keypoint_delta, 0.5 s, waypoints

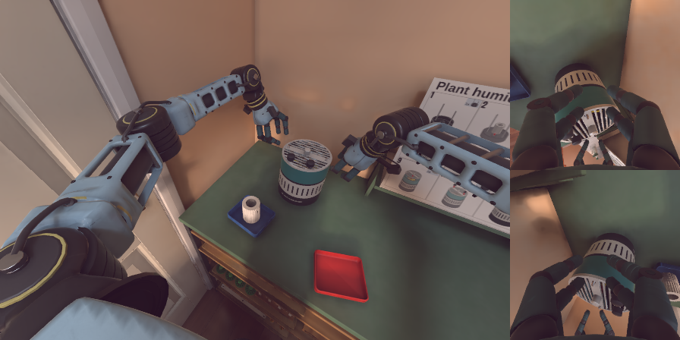R 258 402 436, -8 88 47, -59 34 -73, 31, tips 19 -24 131, 19 24 131, -19 24 131, -19 -24 131. L 78 401 586, 48 88 2, 59 -34 73, 32, tips 18 24 131, 19 -24 131, -19 -24 131, -19 25 132. Base. Head 32 44. Camera 1416, 0 69 72, 100 0 0

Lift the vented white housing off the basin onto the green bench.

R499566500504499503498502497t500500500i500500500m500500500r500500500 L502566498503499502497502496i500500500m500500500r500500500 B500500500 E499500
